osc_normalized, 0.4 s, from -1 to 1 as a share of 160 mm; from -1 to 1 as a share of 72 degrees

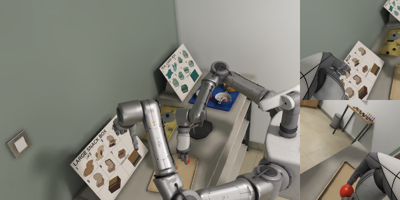R 491 93 902, 0 0 -100, -24 97 0, 16, tips 15 27 134, 16 71 136, 7 48 74, -11 45 66. L 603 351 1251, 0 -1 -100, -87 50 0, 104, tips 9 10 133, 25 -112 135, 7 -113 135, -11 -113 131. Base. Camera 36 987 1995, 47 -68 -56, -87 -47 -15

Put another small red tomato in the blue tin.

[0.197, -0.440, 0.348, 0.004, -0.003, -0.169, 0.99, 0.000, 0.000, 0.000, 0.000, 0.000, 0.000, 0.000, 0.000, 0.000, 0.000, 0.000, 0.000, -0.001, -0.002, 0.001, 0.000, 0.000, 0.000, -1.00, 0.000, 0.000, 0.000, 0.000, 0.000, 0.000, 0.000, 0.000, 0.000, 0.000, 0.000, 0.000, 0.000, 0.000, 0.000]
